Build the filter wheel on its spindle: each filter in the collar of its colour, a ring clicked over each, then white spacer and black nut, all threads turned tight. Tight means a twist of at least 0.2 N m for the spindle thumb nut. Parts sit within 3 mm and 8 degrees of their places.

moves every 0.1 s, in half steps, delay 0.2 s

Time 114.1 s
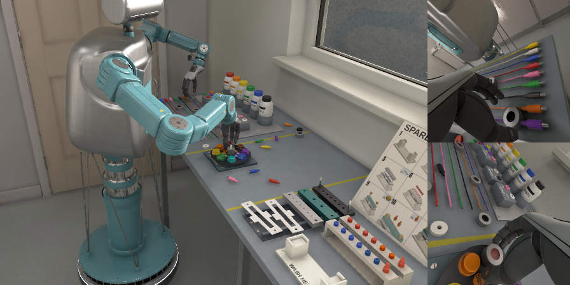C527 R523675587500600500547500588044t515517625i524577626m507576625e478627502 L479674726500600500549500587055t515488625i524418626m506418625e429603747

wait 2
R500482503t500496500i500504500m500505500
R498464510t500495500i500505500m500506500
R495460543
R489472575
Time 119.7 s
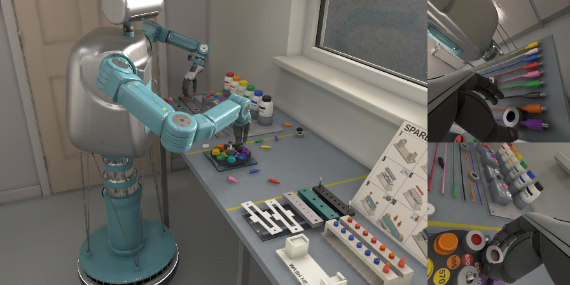C527 R533675583500600500535500594029t515523624i525566626m507568625e481626504 L479674726500600500549500587055t515488625i524418626m506418625e429603747

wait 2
Rt501507499i499495499m500497499
Rt501500500i500500501m500499500
Rt500499500i500501500m500501500
R500500500t500498500i500501500m500502500
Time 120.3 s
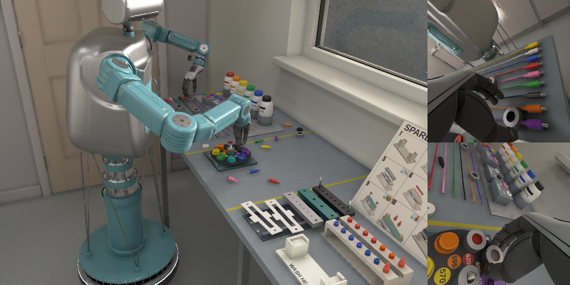C527 R533675583500600500535500594029t515523625i525567626m507568625e481626504 L479674726500600500549500587055t515488625i524418626m506418625e429603747

Rt500498500i500502499m500502500
Rt500497500i500503500m500503500
Rt500494500i499510499m500507500
Rt500496500i499508499m500505500
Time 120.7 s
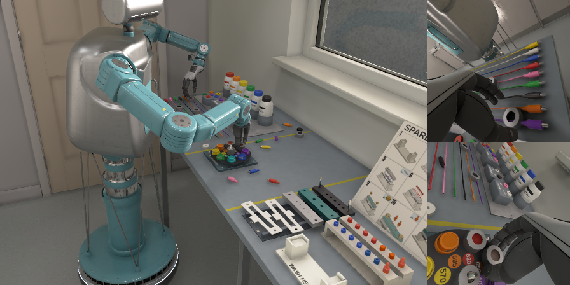C527 R533675583500600500535500594034t515521625i525569626m507571625e481626504 L479674726500600500549500587055t515488625i524418626m506418625e429603747

Rt500498500i499505499
Ri500501500
Ri500499500m499500500
R500498500
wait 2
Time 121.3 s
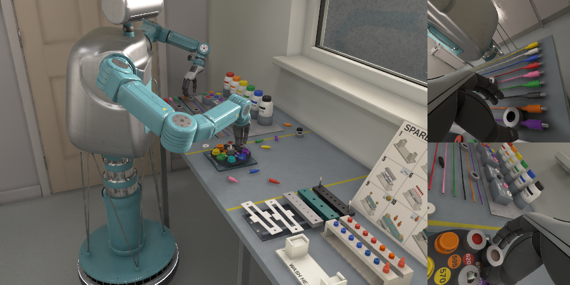C527 R533675583500600500535500594045t515517625i524577626m507576625e481626504 L479674726500600500549500587055t515488625i524418626m506418625e429603747

hold
R496482502500498500500t500495500i500505500m500505500
R488466506m500506500e505480493
R461464524500496500500
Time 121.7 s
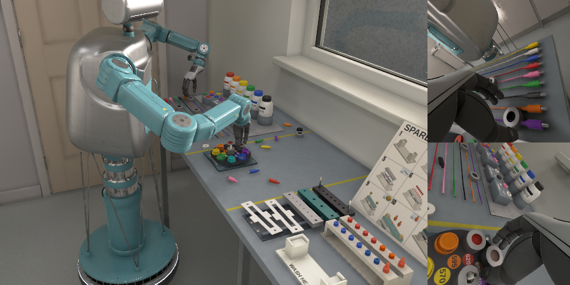C527 R533675583500600500535500594045t515517625i524576626m506576625e481626504 L479674726500600500549500587055t515488625i524418626m506418625e429603747

R431472542500496500500i500502500
R416482551500494500500
R413490554500494500500
R412498556499492502500
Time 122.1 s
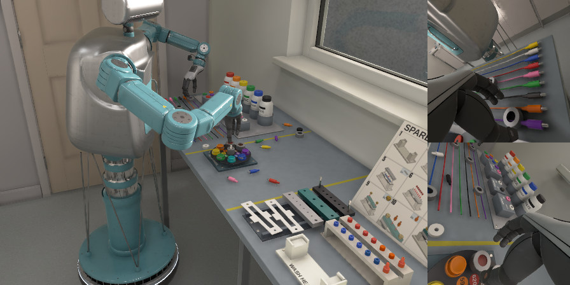C527 R523668589501600500533500595055t515512625i524581626m506582625e482624504 L479674726500600500549500587055t515488625i524418626m506418625e429603747

R412500556499492502500
R412502553500492500500
R412506553502494501500
R413514554502494501500
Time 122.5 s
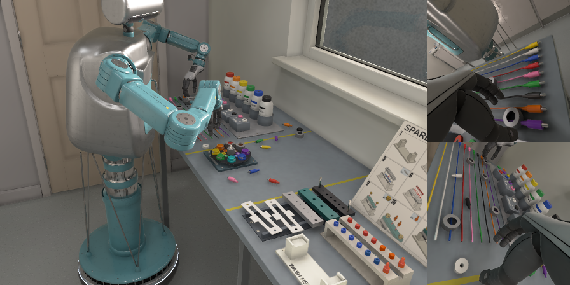C527 R505667601500600499527500596055t515512625i524582626m506582625e484626507 L479674726500600500549500587055t515488625i524418626m506418625e429603747

R420522551500494500500
R440532536500494500500
R465536522e498524520
R484524509
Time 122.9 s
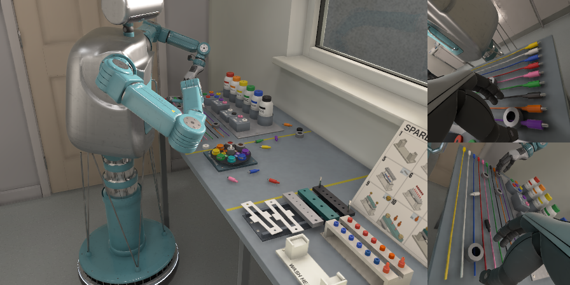C527 R488671612501600500523500597055t515512625i524582626m506582625e486633516 L479674726500600500549500587055t515488625i524418626m506418625e429603747

hold
hold
hold
R503520500t500505500i500495500m500495500
R503538500
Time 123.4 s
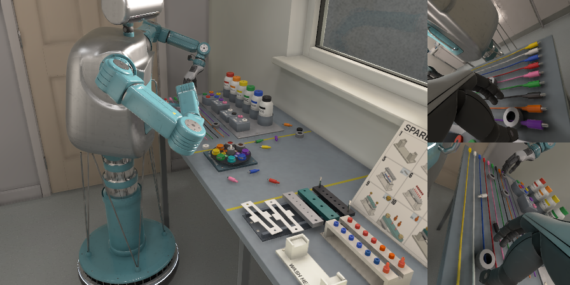C527 R485675614500600500522500597055t515512625i524582626m506582625e486636519 L479674726500600500549500587055t515488625i524418626m506418625e429603747

R500536500t500505500i500495500m500495500
R500522500t500504500i500494500m500495500
R500510500t500504500i500494500m500495500
Rt500504500i500494500m500495500
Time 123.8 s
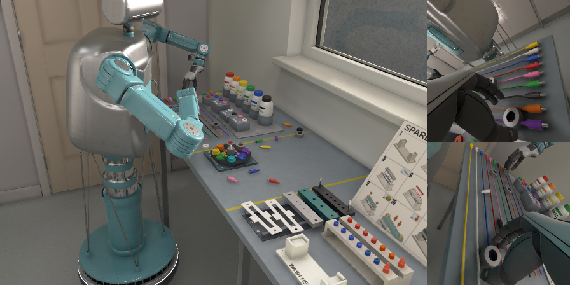C527 R485680614500600500522500597046t515516625i524577626m506577626e484639518 L479674726500600500549500587055t515488625i524418626m506418625e429603747

Rt500505500i500494500m500495500
Rt500505500i500494500m500495500
Rt500505500i500494500m500495500
Rt500500499i500499500m500495500
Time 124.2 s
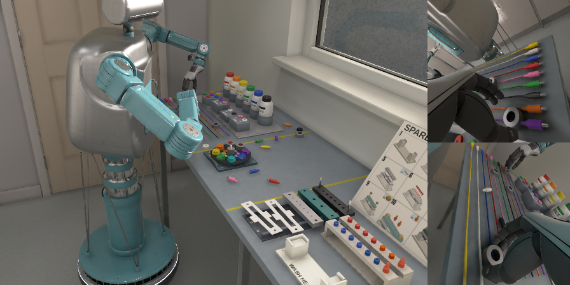C527 R485681614500600500522500597034t515521625i524569626m506571626e484639518 L479674726500600500549500587055t515488625i524418626m506418625e429603747

Rt500504499i499497499m500499499
Rt501509498i499496498m500498498
Rt501512498i499495499m500497499
Rm500497499
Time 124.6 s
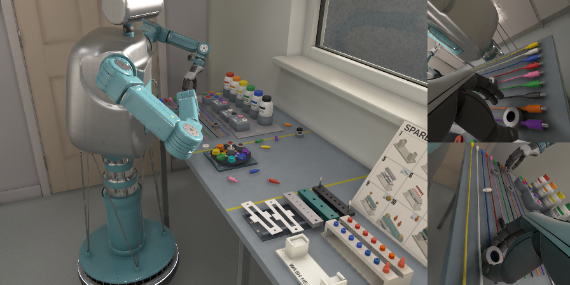C527 R485681614500600500522500597031t515521624i524567626m506567626e484639518 L479674726500600500549500587055t515488625i524418626m506418625e429603747

Rm500496499
Ri499494498
hold
R501492498
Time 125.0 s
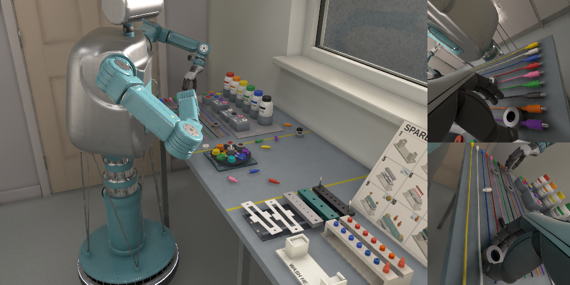C527 R485681614500600500522500597029t515524624i524567626m506568625e484639518 L479674726500600500549500587055t515488625i524418626m506418625e429603747

R502476497500498500500i499494499
R516464484500492500500
R535462464500482500500
R552466443500472500500t501511498
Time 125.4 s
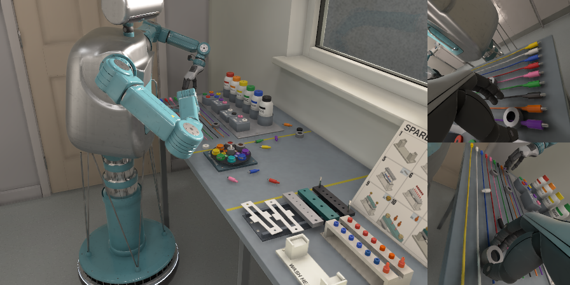C527 R485679614500600500522500598029t515523624i524567625m506568625e484638518 L479674726500600500549500587055t515488625i524418626m506418625e429603747

R560476435500468500500m500495498
R563482434500468500500t501512497i499493498
R563488434499468502500
R561490433499468502500
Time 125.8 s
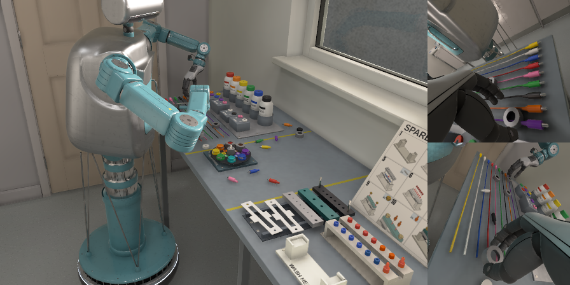C527 R495672603501600500505500600029t515524624i524567626m506568625e484627508 L479674726500600500549500587055t515488625i524418626m506418625e429603747

R561490433500466500500
R553492442500470500500
R541494455500478500500
R525498471500486500500
